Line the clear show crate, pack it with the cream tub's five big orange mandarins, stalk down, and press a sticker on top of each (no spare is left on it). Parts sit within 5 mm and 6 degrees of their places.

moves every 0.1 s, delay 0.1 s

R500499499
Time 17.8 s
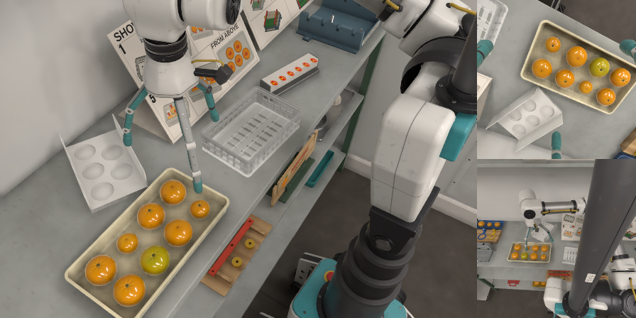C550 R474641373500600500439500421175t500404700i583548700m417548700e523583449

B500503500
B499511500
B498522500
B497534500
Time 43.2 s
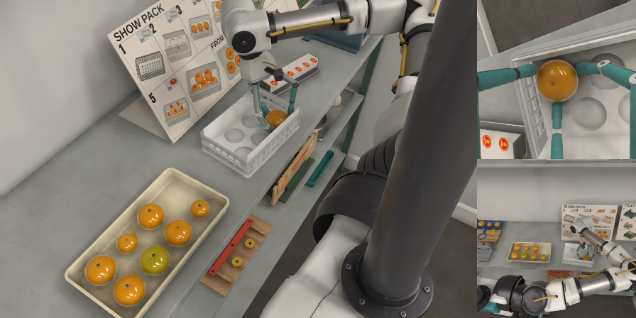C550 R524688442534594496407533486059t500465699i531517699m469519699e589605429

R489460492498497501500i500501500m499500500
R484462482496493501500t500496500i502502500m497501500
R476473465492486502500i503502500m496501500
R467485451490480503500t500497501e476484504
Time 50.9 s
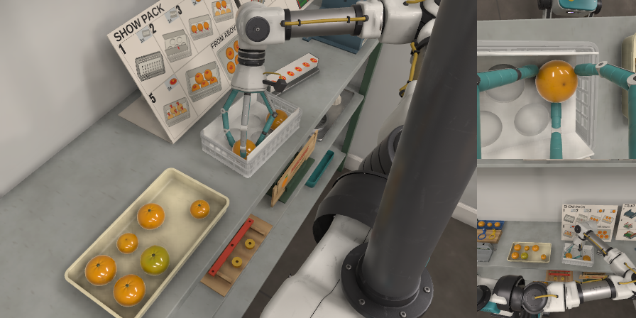C550 R504689417495591460408480466055t500466699i529517699m470517699e597612426

Rm499501500
hold
Ri501501500
Rt500499500
Rt500499501m499501500
Rt500499501
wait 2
R501493501
R501486504
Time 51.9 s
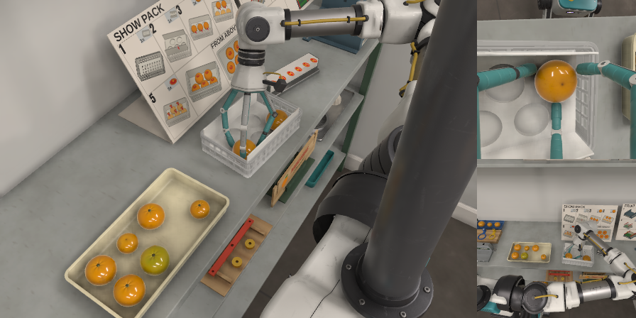C550 R504689417495591460408480466061t500464700i532518699m468518699e597612426

R501473507
R500463506500499501500t500497500i503501500m498501500
R490460495500495503500i503502500
R478465481501491506500t500497500m498501500e487488505
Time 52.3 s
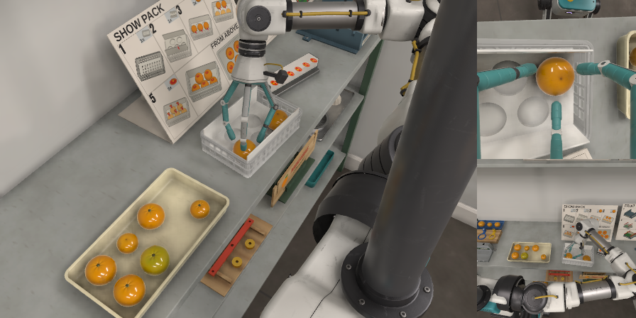C550 R504683419495591460408480466062t500463700i532519699m468519699e597611426

R463478464501485509500e476486508
R451489451502480513500e468485511
R444498443502477515500e461486512
R441501440502476516500
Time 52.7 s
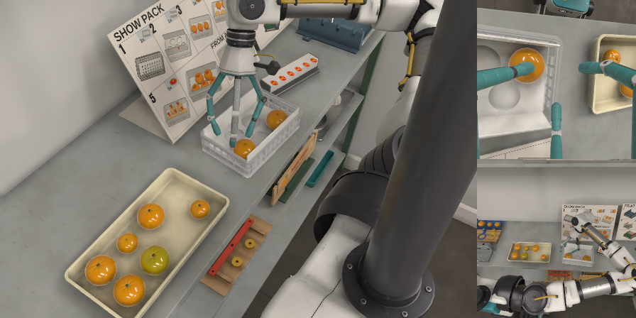C550 R495675411492591460416473454067t500460700i534520699m466519699e591607428

R440502440502476516500
R440503440501476517500
R440503439501476517500e443495507
R441503441501477517500e443497505
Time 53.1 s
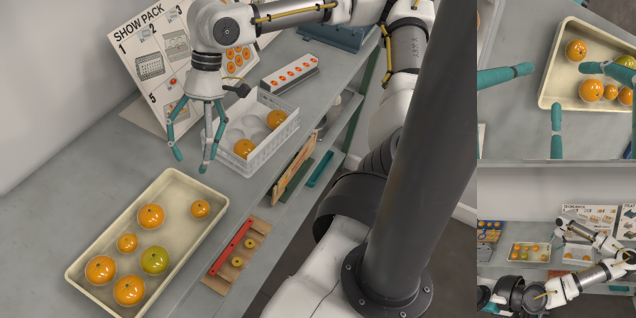C550 R473676390487590459440460431067t500460700i534520699m466519699e570602433

R449502448501480515500e449496502
R459502458501484512500
R475500474501490508500
R488500486
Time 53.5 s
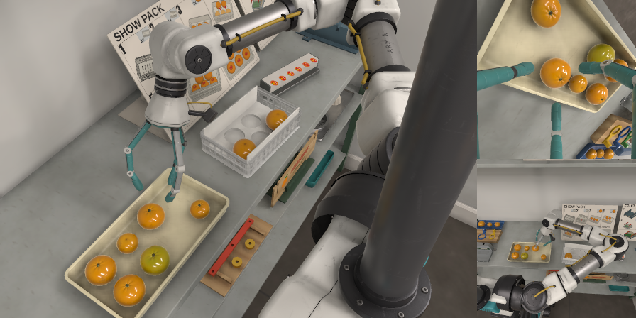C550 R458677375484589457461455420067t500460700i534520699m466519699e557601433

hold
hold
hold
R500507499
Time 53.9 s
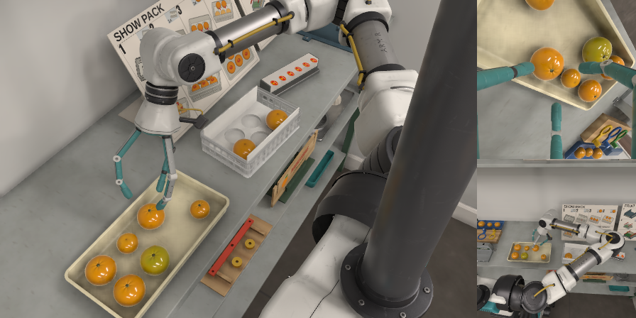C550 R455677372482589457466454418067t500460700i534520699m466519699e553601433

R500516499
R500527498
R499533496
R498530493
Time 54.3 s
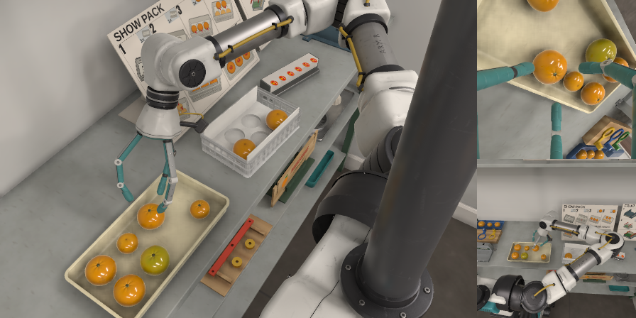C550 R455681372482589457466454418067t500460700i534520699m466519699e553603434

R498524492
R498514493
R499507495t500503500i498499500m502499500
Rt500509500i493496500m507496500
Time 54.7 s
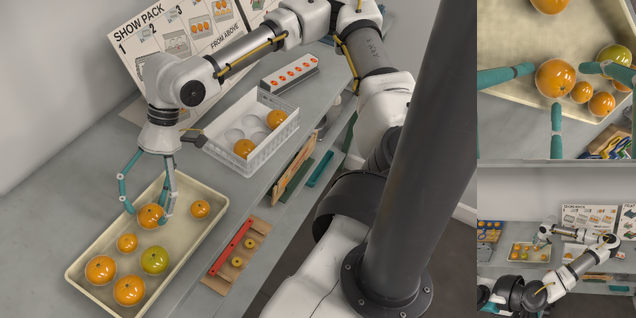C550 R454690371482589457466453418067t500460700i534520699m466519699e551607434

R500500498t500512500i490494500m510494500
Rt500501500i499499500m501500500
Rt500503499i495497499m505497499
Rt500508497i488493497m512493497
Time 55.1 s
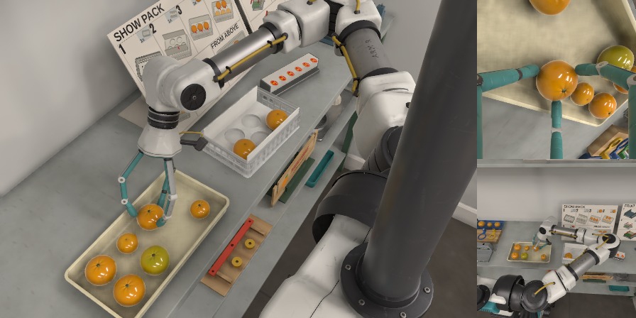C550 R454690370482589457466453418056t500466700i530517699m470517699e550607434

Rt500513496i483490495m517490495
Rt500512497
R500498499t500511498m516491496
R500492499i485491496e502495500
R500483499e504492500
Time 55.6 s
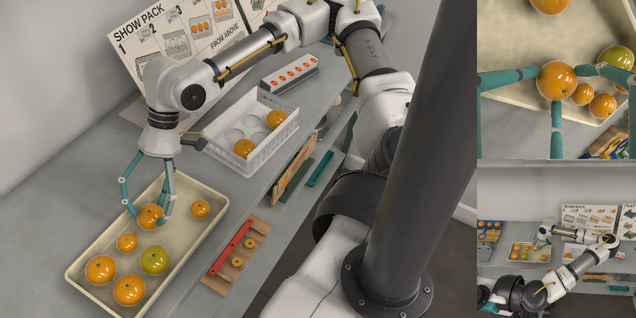C550 R454690370482588457466453418052t500469698i528517699m472516699e550608434

R500471498e504488499
R500462500501500499500e503484498
R497462508508501495500e492475496
R494468519517503490500e476467492
